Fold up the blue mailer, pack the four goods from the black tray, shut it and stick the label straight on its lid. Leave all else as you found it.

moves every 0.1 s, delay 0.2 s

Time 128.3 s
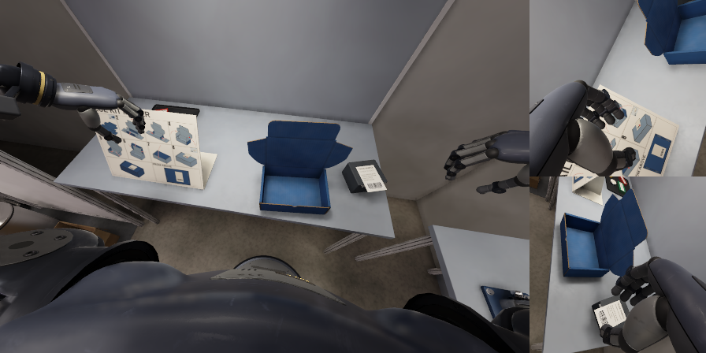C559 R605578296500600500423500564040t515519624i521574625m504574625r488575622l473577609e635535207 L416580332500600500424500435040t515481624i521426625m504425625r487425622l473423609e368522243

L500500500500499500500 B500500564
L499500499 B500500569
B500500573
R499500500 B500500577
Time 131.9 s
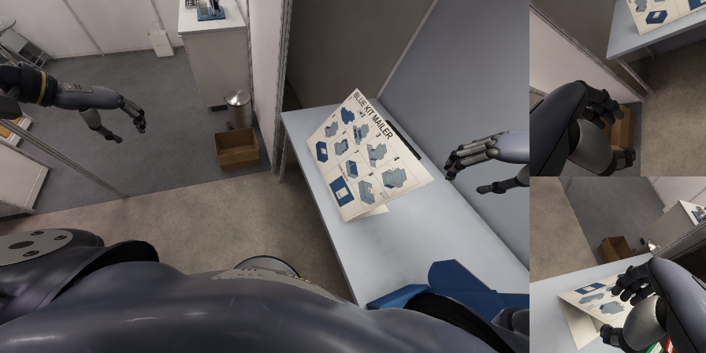C559 R605578296500600500423500564040t515519624i521574625m504574625r488575622l473577609e635535205 L416580333500600501424500435040t515481624i521426625m504425625r487425622l473423609e368522247

B568500495
B569500495
B569499495
B567499495
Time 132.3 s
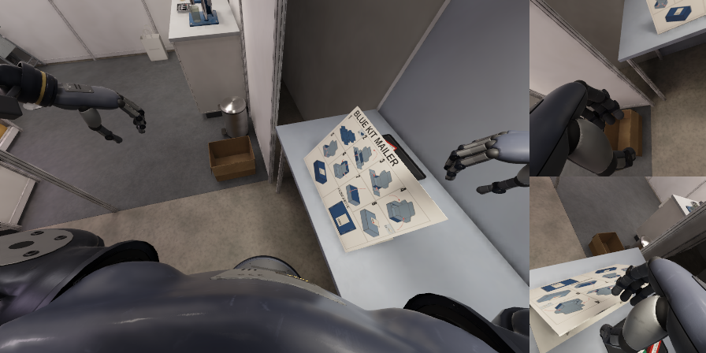C559 R605578295500600500423500564040t515519624i521574625m504574625r488575622l473577609e634535201 L416580333500600500424500435040t515481624i521426625m504425625r487425622l473423609e367522242

B564500497
B560500498
B555500497
B549500496
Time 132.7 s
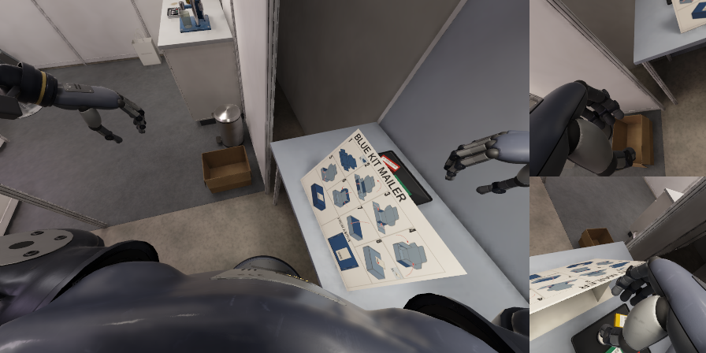C559 R605578295500600500423500564040t515519624i521574625m504574625r488575622l473577609e634535201 L416580333500600500424500435040t515481624i521426625m504425625r487425622l473423609e367522242

B541500497
B533500497
B524500498
B515500499
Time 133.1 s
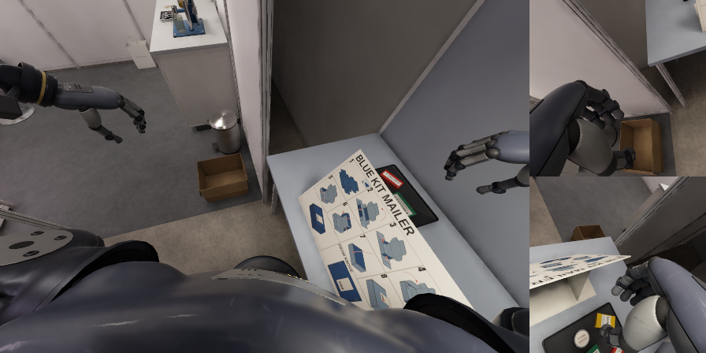C559 R605578295500600500423500564040t515519624i521574625m504574625r488575622l473577609e634535202 L416580333500600500424500435040t515481624i521426625m504425625r487425622l473423609e367522243

hold
B501500498
B500500493
B500500486
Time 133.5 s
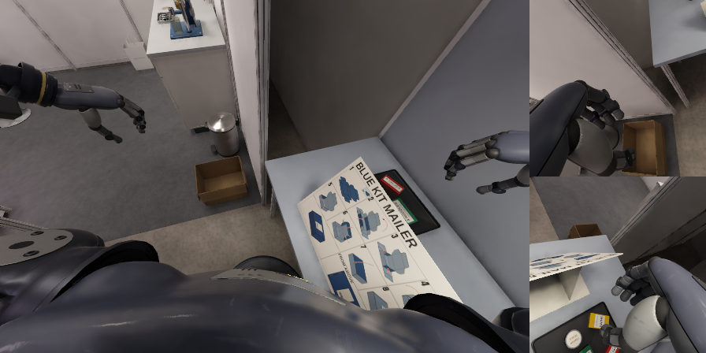C559 R605578295500600500423500564040t515519624i521574625m504574625r488575622l473577609e634535204 L416580333500600500424500435040t515481624i521426625m504425625r487425622l473423609e368522245

B500500480
B500500474
R501500499 L501500500 B500500469
B500500464
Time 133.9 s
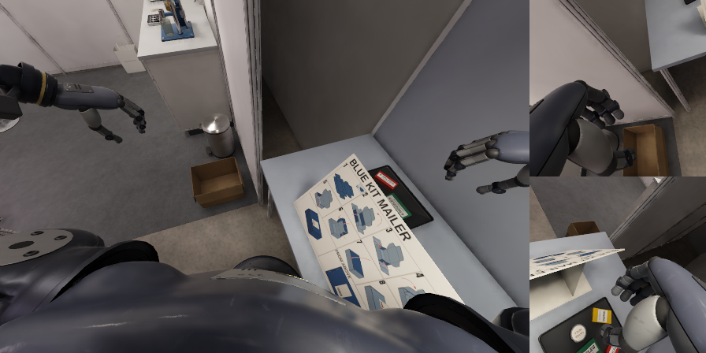C559 R605578295500600500423500564040t515519624i521574625m504574625r488575622l473577609e635535206 L416580333500600500424500435040t515481624i521426625m504425625r487425622l473423609e368522245

B500500459
B500500453
L501500501 B500500448
B500500444
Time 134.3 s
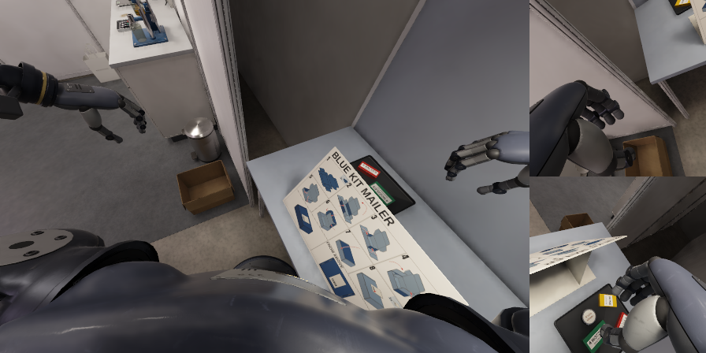C559 R605578295500600500423500564040t515519624i521574625m504574625r488575622l473577609e635534207 L416580333500600500424500435040t515481624i521426625m504425625r487425622l473423609e368522244

B500500441
B500500436
R500500499 B500500432
B500500429
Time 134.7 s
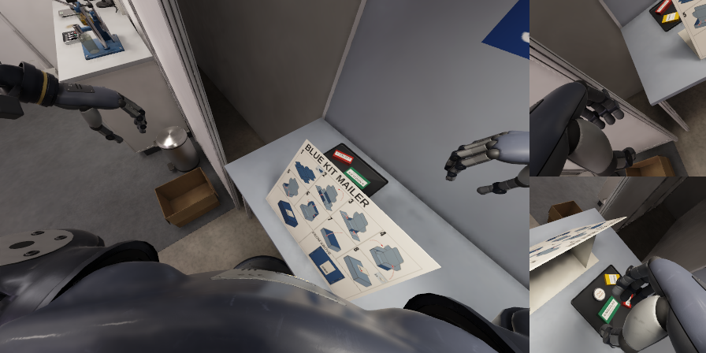C559 R605578295500600500423500564040t515519624i521574625m504574625r488575622l473577609e634534204 L417580333500600500424500435040t515481624i521426625m504425625r487425622l473423609e368522246

B500500426
B500500423
B500500421
B500500419
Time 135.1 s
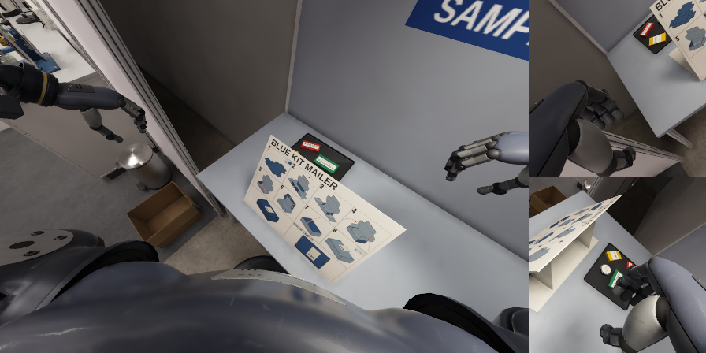C559 R605578295500600500423500564040t515519624i521574625m504574625r488575622l473577609e635534208 L417580333500600500424500435040t515481624i521426625m504425625r487425622l473423609e367522242

L500500500 B500500417
B500500416
B500500415
R501500499 B500500414
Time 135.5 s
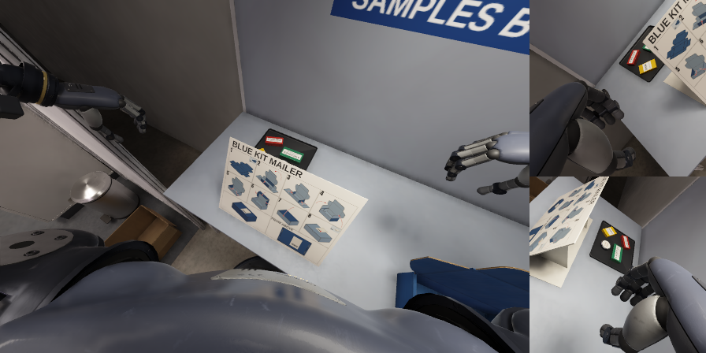C559 R605578295500600500423500564040t515519624i521574625m504574625r488575622l473577609e635534208 L417580333500600500424500435040t515481624i521426625m504425625r487425622l473423609e367522242

L501499500 B500500414
B500500415
L500500500 B500500416
B500500417
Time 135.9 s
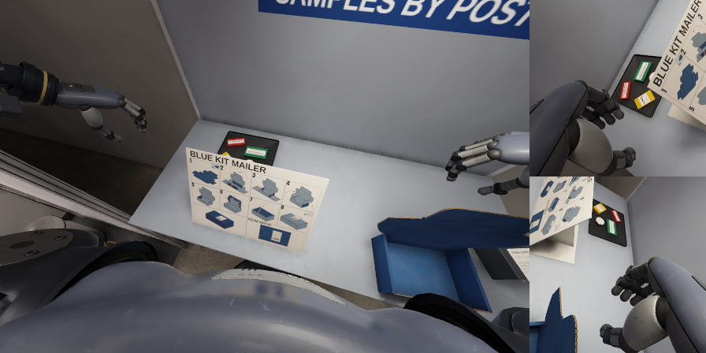C559 R606578295500600500423500564040t515519624i521574625m504574625r488575622l473577609e635534208 L417580333500600500424500435040t515481624i521426625m504425625r487425622l473423609e367522242

B500500418
B500500420
B500500422
B500500425
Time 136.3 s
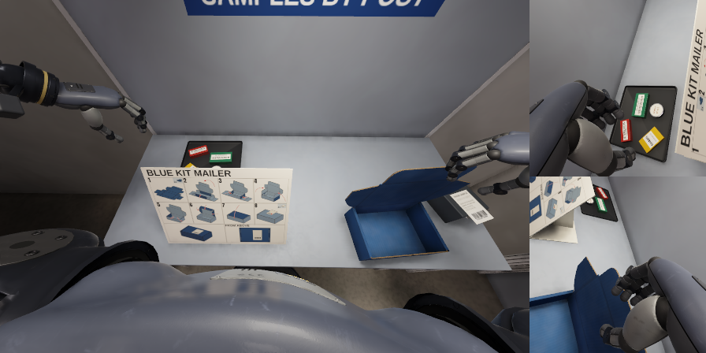C559 R605578295500600500423500564040t515519624i521574625m504574625r488575622l473577609e635534208 L417580333500600500424500435040t515481624i521426625m504425625r487425622l473423609e367522243

R499500500 B500500428
B500500432
B500500436
B500500440
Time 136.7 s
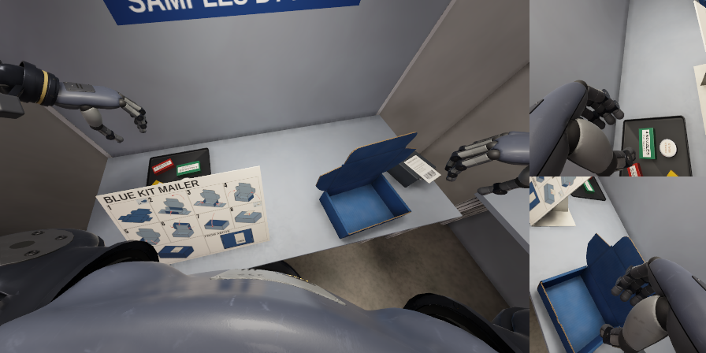C559 R605578295500600500423500564040t515519624i521574625m504574625r488575622l473577609e635534207 L417580333500600500424500435040t515481624i521426625m504425625r487425622l473423609e367522243

L499500499 B500500443
B500500448
R500499501 B500500453
B500500458
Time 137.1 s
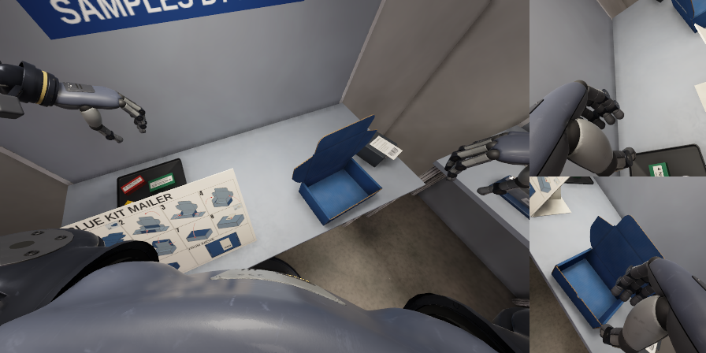C559 R605578295500600500423500564040t515519624i521574625m504574625r488575622l473577609e634534207 L416580333500600500424500435040t515481624i521426625m504425625r487425622l473423609e367522244

B500500463
B500500468
R499500500 B500500474
B500500479
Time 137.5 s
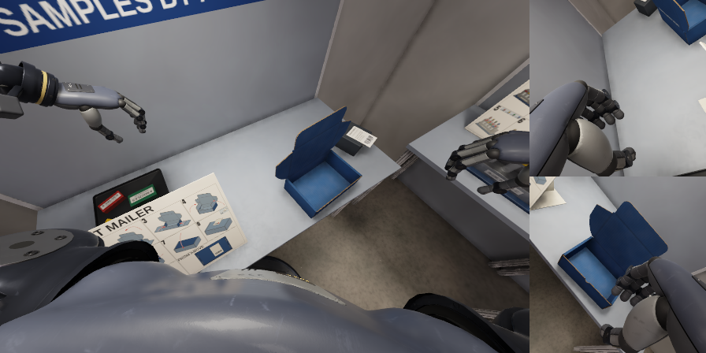C559 R605578295500600500423500564040t515519624i521574625m504574625r488575622l473577609e635534206 L416580333500600500424500435040t515481624i521426625m504425625r487425622l473423609e368522245

L499500500 B500500485
L499500499 B500500491
L499500499
hold
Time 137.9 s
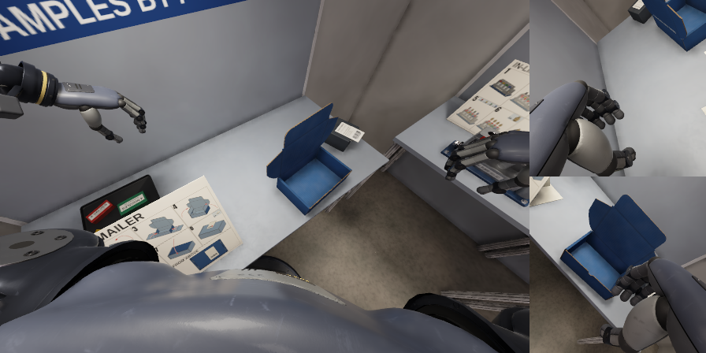C559 R605578295500600500423500564040t515519624i521574625m504574625r488575622l473577609e634534205 L416580333500600500424500435040t515481624i521426625m504425625r487425622l473423609e368522246

hold
Lt500501500i500498501
Lt500508501i501490502m500495501r500506498l500502500
Lt500519502i502481502m501485502r501522487l502515497
Lt500526500i502474499m502475501r502533467l505531483
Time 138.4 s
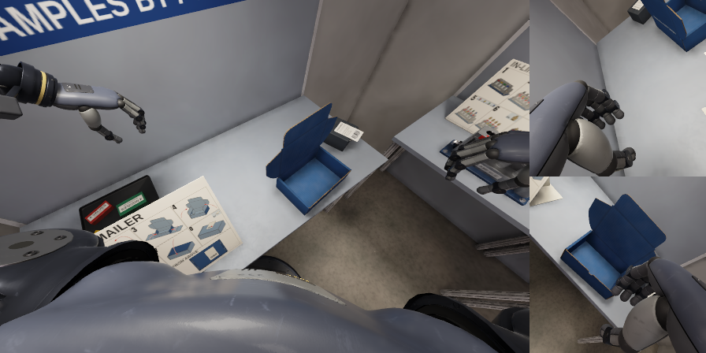C559 R605578295500600500423500564040t515519624i521574625m504574625r488575622l473577609e634534204 L416580333500600500424500435041t515481624i521424626m504425625r487425621l473423609e368522246

Lt500523497m502474499r502527453l506535462
Li501488497r502511461l504522457
Lr501501479l501507472
L501500500l500500490
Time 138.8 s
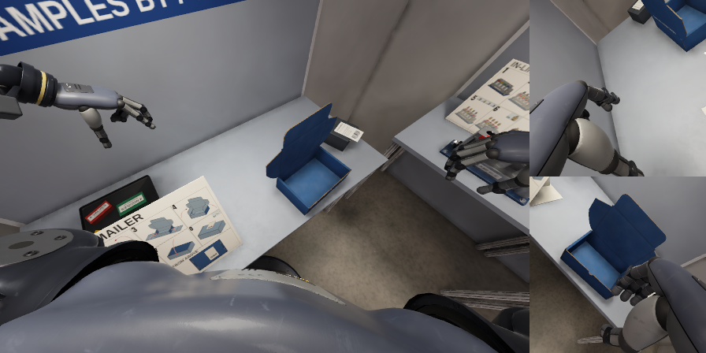C559 R605578295500600500423500564040t515519624i521574625m504574625r488575622l473577609e634534204 L416580333500600500424500435096t515510624i523397625m506396626r490461574l479462573e368522246

Lr500500498l501500498
Lr500500498l501500498
hold
Lr500500499
Ll500500499
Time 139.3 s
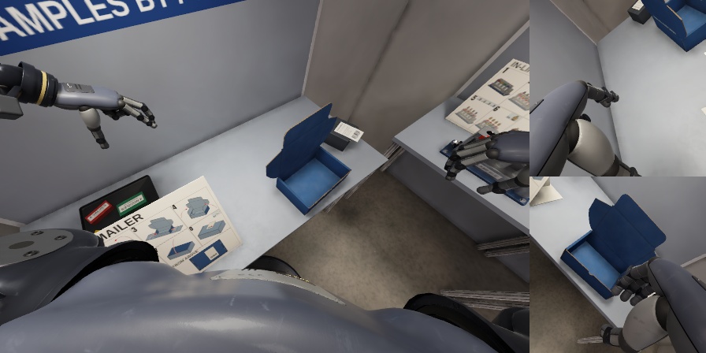C559 R605578295500600500423500564040t515519624i521574625m504574625r488575622l473577609e634534204 L416580333500600500424500435096t515512623i523395625m506394625r490460566l479462561e368522246

hold
Ll500499499
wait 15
L490511493499495500500t500490502i500507501m500507500
L479524485497489500500i500512501m500512500
L473530479497486500500m500512500
L471533476498485499500t500496500i500505499m500505500
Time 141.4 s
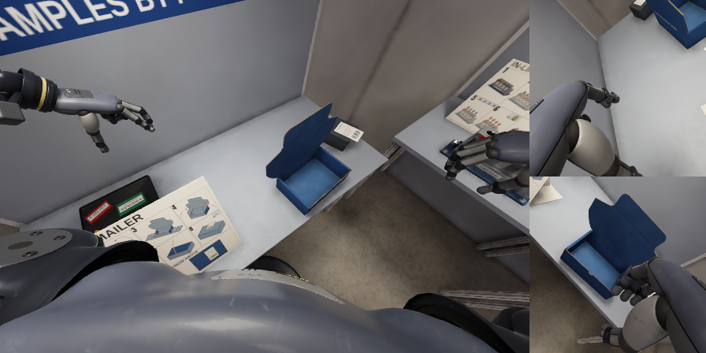C559 R605578295500600500423500564040t515519624i521574625m504574625r488575622l473577609e634534204 L413584331500600499427499431093t515507624i523400626m506398625r490460566l479461560e368521244

R500500499 L470534476499484499500t500497500i501500499m500503500
L469534476498484499500t500497500i500500499m500502500
L469533476498484498500t500499500i500499500
L468534477497485497500t500495500i500502500m500503500r500500498l500500498
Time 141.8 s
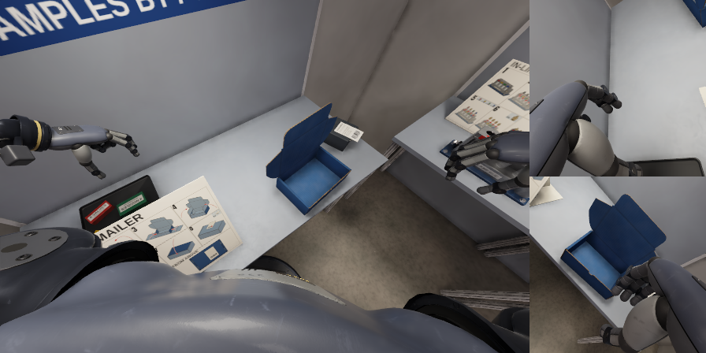C559 R605578295500600500423500564040t515519624i521574625m504574625r488575622l473577609e634534204 L401598321502600496445498417078t515501625i524408626m506406625r490460566l479461560e371517234

L467534478495486495500t501500500i500501500m500501500r499500500l500500499
L467535478493487494500t500496500i500504500m500503500r500500499l500500498
L467535479492489494500t500501500i500499500m500499500r500500501l500500501
L468534479493490494500r500500501e494517502
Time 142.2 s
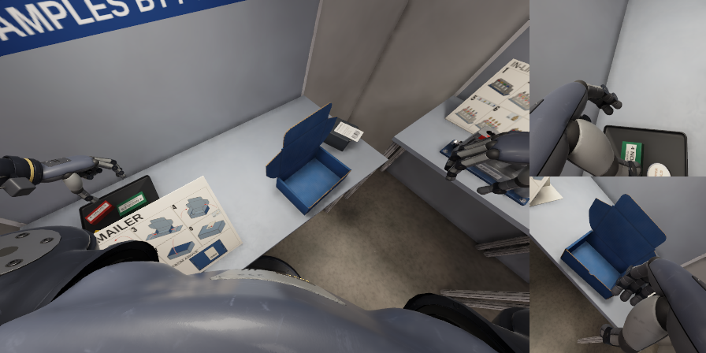C559 R605578295500600500423500564040t515519624i521574625m504574625r488575622l473577609e634534204 L387613311510599491465495406074t515498625i524409625m506409625r490460565l479461559e372519228

L468534478496490496500
L468533476498491498500
L468533475501492499500e499529482
L469533474504492500500e503538472
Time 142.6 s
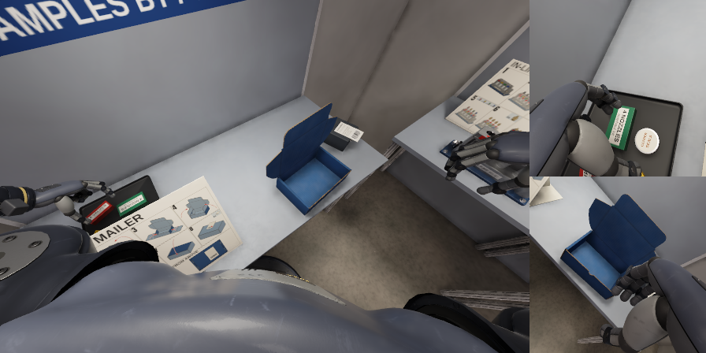C559 R605578295500600500423500564040t515519624i521574625m504574625r488575622l473577609e634534204 L373628301520597486479490403075t515498625i524408626m506408625r490460566l479461560e370527227

L471534475505491501500e506541471
L475534477506492501500e508540474
Re500500500 L484532484505494501500e508537481
L492527492503496501500e507532488
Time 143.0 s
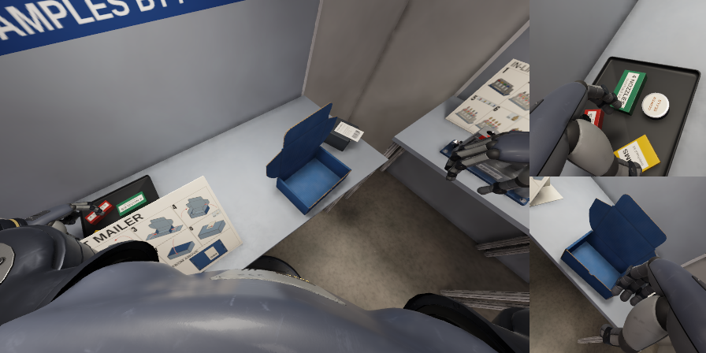C559 R605577295500600500423500564040t515519624i521574625m504574625r488575622l473577609e634534204 L360643291522597494492496400075t515498625i524408626m506408625r490460566l479461560e371542217

L497515498e504519495
Le501505499
L500500500
hold
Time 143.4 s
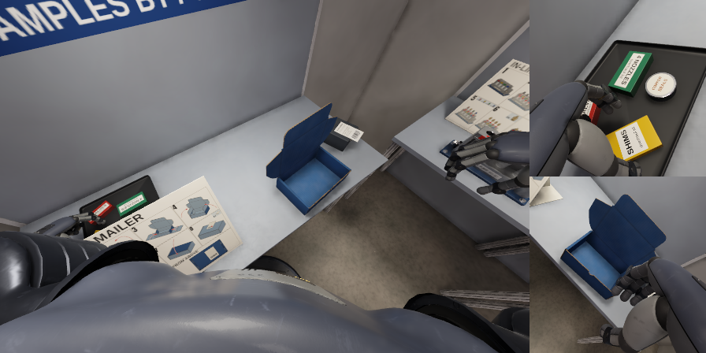C559 R605578295500600500423500564040t515519624i521574625m504574625r488575622l473577609e634534204 L357653287521598499497500400075t515498625i524408626m506408625r490460566l479461560e373556211

hold
hold
hold
L500499501
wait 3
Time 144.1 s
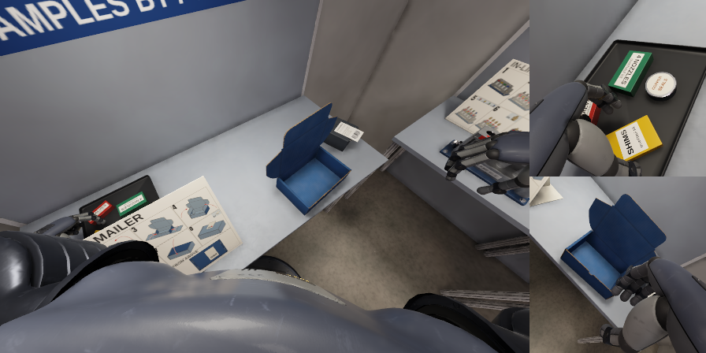C559 R605578295500600500423500564040t515519624i521574625m504574625r488575622l473577609e634534204 L357652288521598499497500400075t515498625i524408626m506408625r490460566l479461560e373556211

L501509500t500497500i500504500m500505500
L501517500
L500519500i500504500m500505500
L499517500t500497500i500504500m500505500e504519499
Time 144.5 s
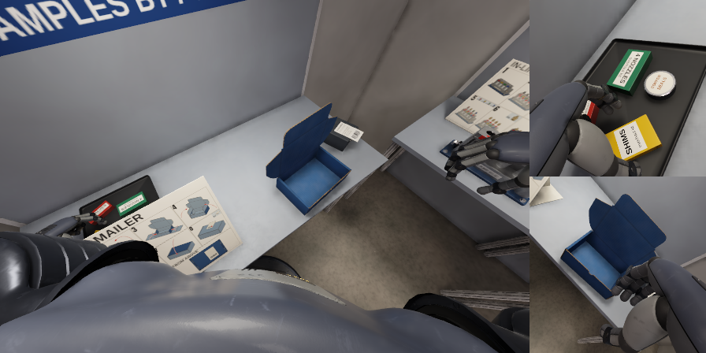C559 R605578295500600500423500564040t515519624i521574625m504574625r488575622l473577609e634534204 L357655288521598499496500400071t515497625i524410626m506411625r490460566l479461560e373557212

L500513500i500504500m500505500
L501508500t500497500i500504500m500505500
Lt500497500i500505500m500505500
L500501500t500497500i500505500m500505500
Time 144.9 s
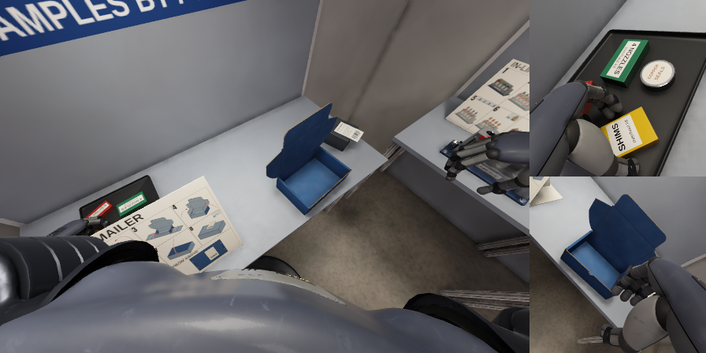C559 R605578295500600500423500564040t515519624i521574625m504574625r488575622l473577609e634534204 L357661288521598499497500400063t515494625i523415626m506417625r490460566l479461560e374564212

Lt500497500i500505500m500505500
Lt500497500i500505500m500505500
Lt500496500i500505500m500505500
Li500505500m500505500
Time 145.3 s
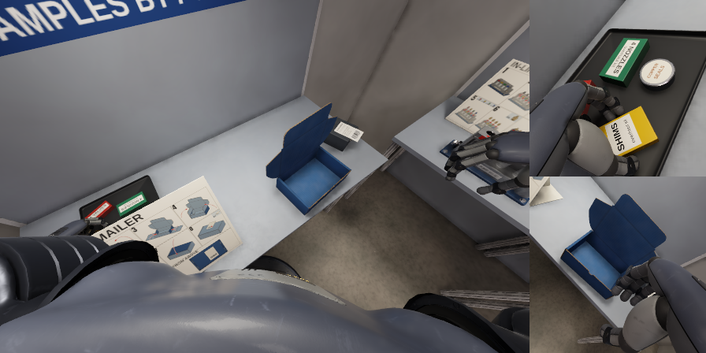C559 R605578295500600500423500564040t515519624i521574625m504574625r488575622l473577609e634534204 L357662288521598499497500400054t515491625i523421626m506422625r490460566l479461560e374565212

Lt500496500i500505500m500505500
Lt500501500i500505500m501500500
Lt500497500i500501500m500501500
Lt500492499i500502499m500503499r500500499l500500499
